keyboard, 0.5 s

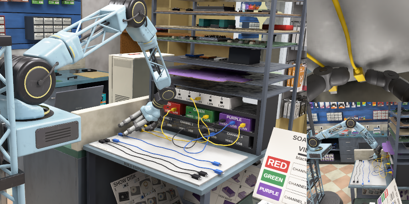R -37 561 1781, -39 85 36, -80 -12 -58, 21, tips 0 -24 159, 30 124 157, 0 20 160, -30 122 160. Base. Camera 579, 1 23 97, 100 -3 0

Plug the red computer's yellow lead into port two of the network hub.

> x6 thumb 0 -3 -1 middle 0 -3 0
